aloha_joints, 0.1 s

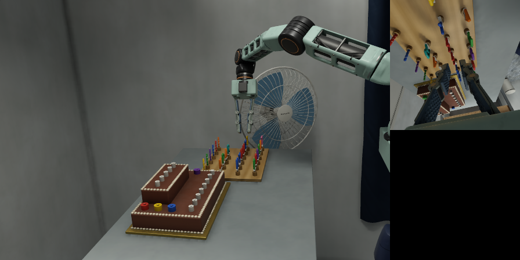R joints 19 63 -43 58 54 95 32, 543 -274 143, -1 45 -89, -100 -1 1, 24. Torso joints 442. Base. Camera 302 1108 539, 29 -92 -27, -96 -28 -8
[0.325, 1.105, -0.757, 1.004, 0.944, 1.659, 0.551, 0.17, 0.442, 0.000, 0.000, 0.000]

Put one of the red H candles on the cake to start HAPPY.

[0.357, 1.149, -0.742, 0.942, 0.956, 1.650, 0.561, 0.17, 0.442, 0.000, 0.000, 0.000]
